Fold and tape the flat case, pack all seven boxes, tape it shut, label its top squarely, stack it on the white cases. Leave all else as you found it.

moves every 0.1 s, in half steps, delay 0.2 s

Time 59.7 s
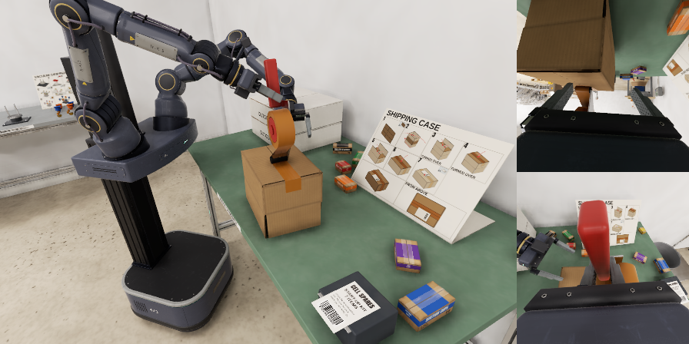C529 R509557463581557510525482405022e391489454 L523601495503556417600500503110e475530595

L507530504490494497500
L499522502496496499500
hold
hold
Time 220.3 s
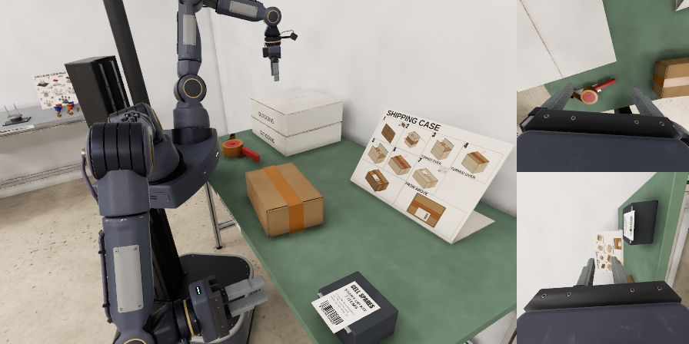C529 R495615347593500538500600500030e441545360 L513565576500600500506500400110e438483569

B512491507
hold
hold
hold
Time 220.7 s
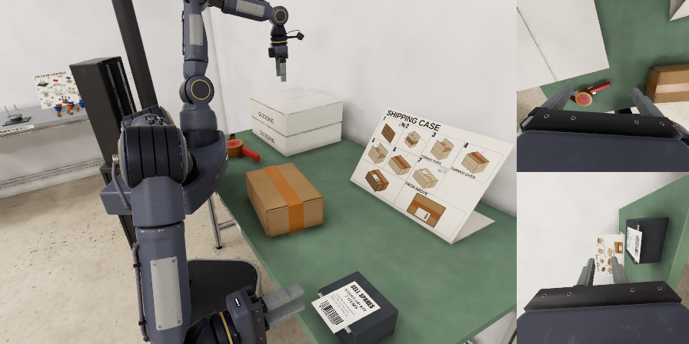C529 R509615342591500541500600500030e455545353 L518565572500600500510500400110e443483561

hold
hold
hold
hold
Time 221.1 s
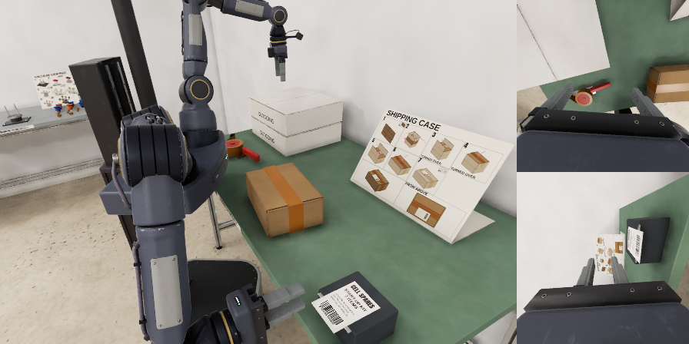C529 R509615342591500541500600500030e455545353 L517565573500600500510500401110e443483561

R500516503
R505538504
R511564506
R513576506
